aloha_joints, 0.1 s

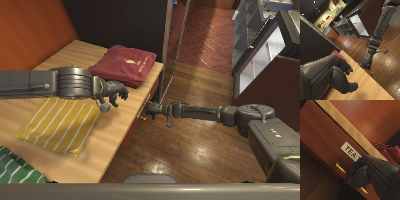R joints 56 29 -104 75 18 11 41, 498 9 669, 17 40 -90, 34 83 44, 2, tips 12 32 104, 18 46 105, 1 46 106, -11 48 103, -25 46 93. L joints 99 59 -105 140 57 -58 58, 406 116 929, 0 -1 -100, -83 56 0, 29, tips 12 -18 104, 17 -60 105, 3 -60 105, -11 -61 102, -23 -62 92. Torso joints 669. Base. Head 0 54. Camera 129 3 1328, 58 0 -82, 0 -100 0
[1.735, 1.028, -1.838, 2.441, 0.986, -1.011, 1.004, 0.36, 0.012, -0.018, 0.104, 0.017, -0.060, 0.105, 0.003, -0.060, 0.105, -0.011, -0.061, 0.102, -0.023, -0.062, 0.092, 0.976, 0.502, -1.813, 1.314, 0.309, 0.190, 0.718, 0.03, 0.012, 0.032, 0.104, 0.018, 0.046, 0.105, 0.001, 0.046, 0.106, -0.011, 0.048, 0.103, -0.025, 0.046, 0.093, 0.669, 0.000, 0.000, 0.000, -0.001, 0.950]

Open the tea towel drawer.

[1.736, 1.022, -1.837, 2.445, 0.982, -1.018, 1.012, 0.36, 0.012, -0.019, 0.104, 0.017, -0.060, 0.105, 0.003, -0.059, 0.105, -0.011, -0.060, 0.102, -0.023, -0.062, 0.092, 0.966, 0.568, -1.803, 1.374, 0.308, 0.188, 0.708, 0.00, 0.019, 0.070, 0.077, 0.016, 0.022, 0.093, 0.004, 0.035, 0.099, -0.009, 0.041, 0.099, -0.023, 0.041, 0.091, 0.669, 0.000, 0.000, 0.000, -0.002, 0.949]
